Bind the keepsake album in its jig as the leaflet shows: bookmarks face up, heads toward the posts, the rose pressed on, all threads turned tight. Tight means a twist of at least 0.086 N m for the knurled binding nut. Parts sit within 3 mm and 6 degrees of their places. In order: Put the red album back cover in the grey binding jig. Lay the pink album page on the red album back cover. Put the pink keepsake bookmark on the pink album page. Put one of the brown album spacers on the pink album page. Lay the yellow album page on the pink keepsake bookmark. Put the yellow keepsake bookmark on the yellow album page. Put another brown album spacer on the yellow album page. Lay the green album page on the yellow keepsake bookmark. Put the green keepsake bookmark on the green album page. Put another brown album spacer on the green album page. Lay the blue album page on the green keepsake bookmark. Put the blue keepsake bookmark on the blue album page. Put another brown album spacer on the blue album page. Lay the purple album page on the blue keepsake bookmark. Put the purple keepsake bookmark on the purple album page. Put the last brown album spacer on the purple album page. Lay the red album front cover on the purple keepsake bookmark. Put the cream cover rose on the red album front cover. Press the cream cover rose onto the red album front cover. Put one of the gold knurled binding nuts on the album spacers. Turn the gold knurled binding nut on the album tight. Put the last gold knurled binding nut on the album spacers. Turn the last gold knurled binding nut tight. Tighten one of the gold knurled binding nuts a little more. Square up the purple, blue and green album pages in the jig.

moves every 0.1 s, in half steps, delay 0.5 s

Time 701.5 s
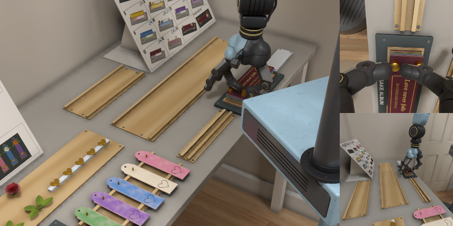C536 R546699543497600502406497535011t500481659i530595676m500515661r470595676e560518515

R500500500500384502500i500509493e523502515
R502500500500382502500
R502500500500382500500r500503497
R502502500500386500500r500503497
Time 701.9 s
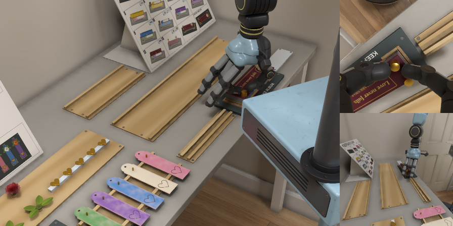C536 R547699543497600499408497460015t500480658i530613667m500518661r470614665e564518518

R502504500500406500500r500503497
R502504500500430500500t500502500m500499500r500505496
R500502500500466500500t500505500m500495500
R500500500500494500500
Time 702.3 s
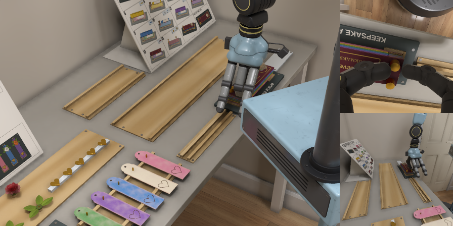C536 R547699543499600497482497402015t500480658i530624657m500518660r470620661e571518523

R500500500500510500500t500499500m500495500
R500500498500518500500m500495500
R500500498500532500500t500502498m500497498
R500500500500546500500t500507496i500497503m500491494r500498501
